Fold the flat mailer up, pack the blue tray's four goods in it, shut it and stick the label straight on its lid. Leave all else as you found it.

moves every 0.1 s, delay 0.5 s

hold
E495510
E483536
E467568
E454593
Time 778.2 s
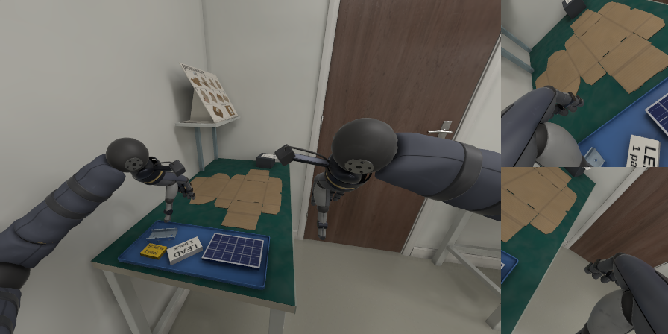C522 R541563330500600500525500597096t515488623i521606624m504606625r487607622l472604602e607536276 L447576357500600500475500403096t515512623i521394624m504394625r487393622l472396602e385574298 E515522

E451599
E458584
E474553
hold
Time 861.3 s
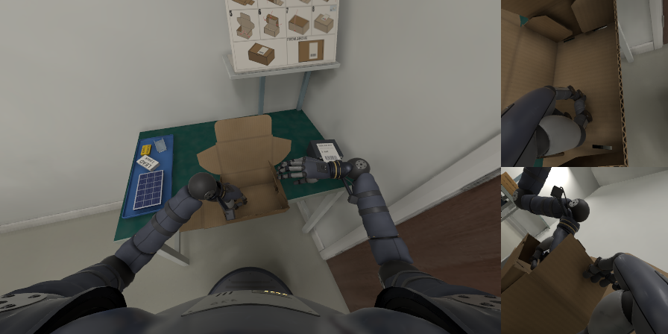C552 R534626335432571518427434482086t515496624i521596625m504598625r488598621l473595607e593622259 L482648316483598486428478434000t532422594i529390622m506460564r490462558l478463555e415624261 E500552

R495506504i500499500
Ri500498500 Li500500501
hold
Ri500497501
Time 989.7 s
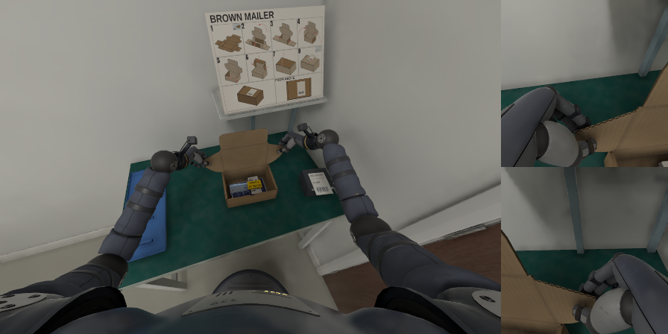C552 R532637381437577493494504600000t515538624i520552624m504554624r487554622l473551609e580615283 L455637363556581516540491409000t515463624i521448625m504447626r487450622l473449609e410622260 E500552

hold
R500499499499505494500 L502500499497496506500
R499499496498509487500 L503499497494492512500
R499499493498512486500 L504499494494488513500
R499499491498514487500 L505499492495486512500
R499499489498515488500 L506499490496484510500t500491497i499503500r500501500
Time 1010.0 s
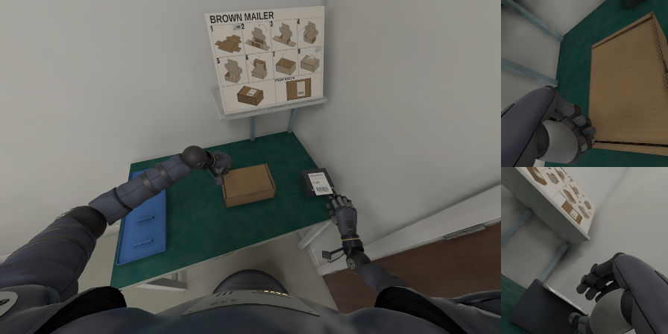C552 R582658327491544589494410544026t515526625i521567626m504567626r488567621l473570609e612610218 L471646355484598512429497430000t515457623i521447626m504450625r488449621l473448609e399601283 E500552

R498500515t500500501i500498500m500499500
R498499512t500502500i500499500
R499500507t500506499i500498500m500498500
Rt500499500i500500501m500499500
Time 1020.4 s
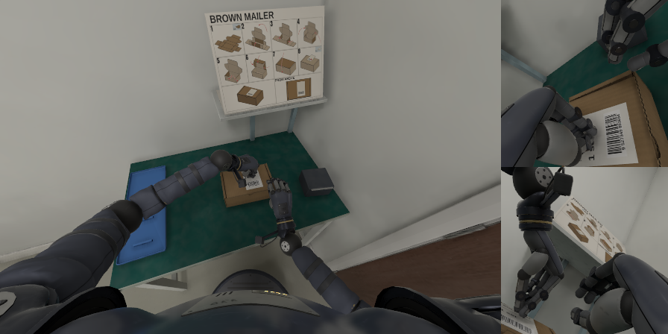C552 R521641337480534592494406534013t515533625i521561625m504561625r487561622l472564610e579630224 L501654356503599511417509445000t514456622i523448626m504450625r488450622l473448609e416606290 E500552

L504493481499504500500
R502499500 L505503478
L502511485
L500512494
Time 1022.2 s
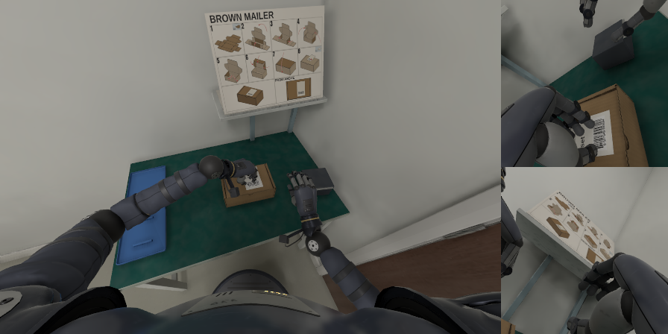C552 R538632335481537591492407536039t515520625i521574625m504574625r487573622l472576609e592623217 L497644344509599512417514445026t513475623i523432628m503434626r487434622l472434610e405607282 E500552

L485493489497498501500i499500500
L495498496
hold
hold
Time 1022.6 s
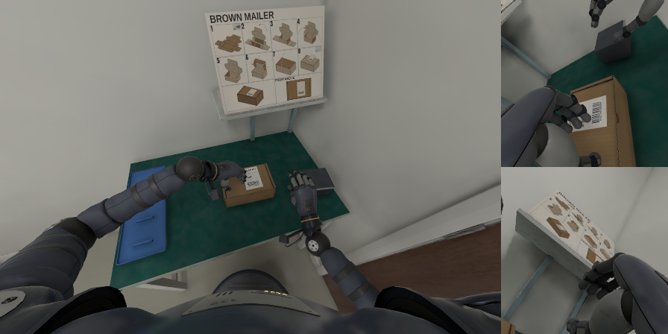C552 R538632335481537591492407536040t515519625i521574625m504575625r487575622l472577609e592623217 L484637335509599506421510440041t514482623i522425626m504426625r487426621l472424609e393602275 E500552

hold
hold
R500500499
R500500499
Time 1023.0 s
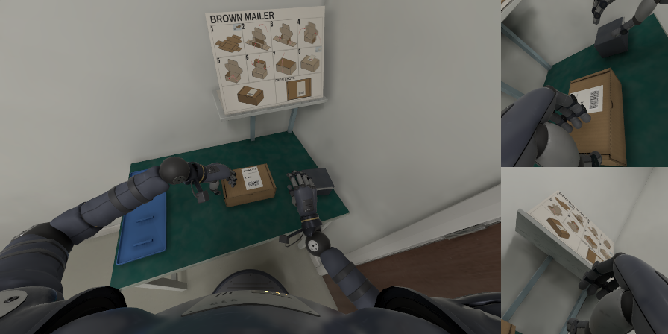C552 R538632335481537591492407536041t515519625i521574625m504575625r487575622l472577609e592623217 L477634329508600502423507436040t514481624i521425626m504426625r487426621l473423609e387598272 E500552

hold
hold
hold
hold
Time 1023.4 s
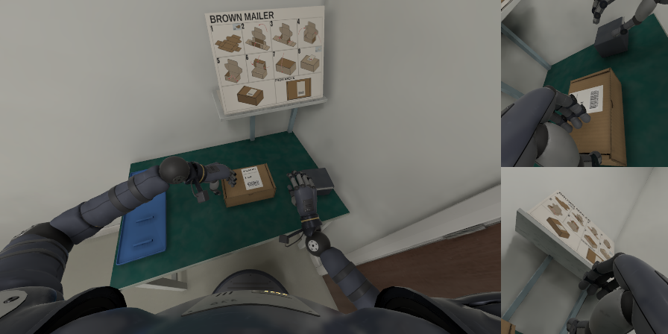C552 R538632335481537591492407536041t515519625i521574625m504575625r487575622l472577609e592623217 L477634329508600502423507436040t515481624i521425626m504426625r487426621l473423609e387598272 E500552

hold
hold
hold
hold
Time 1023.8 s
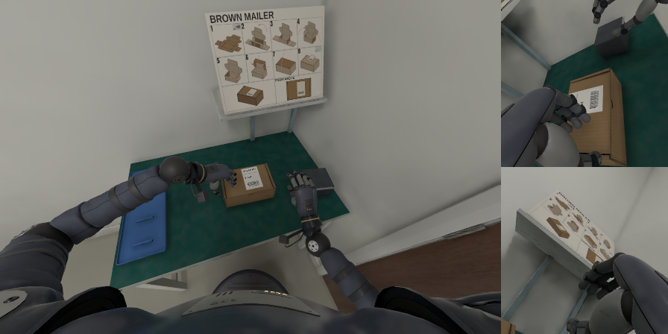C552 R538632335481537591492407537041t515519625i521574625m504575625r487575622l472577609e592623217 L477634329507600502423507437040t515481624i521425626m504426625r487426621l473423609e387598272 E500552

hold
hold
hold
hold
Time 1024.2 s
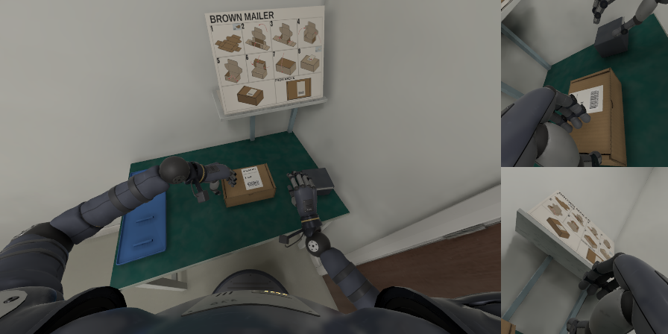C552 R538632335481537591492407537041t515519625i521574625m504575625r487575622l472577609e592623217 L477634329507600502423507437040t515481624i521425626m504426625r487426621l473423609e387598272 E500552

done
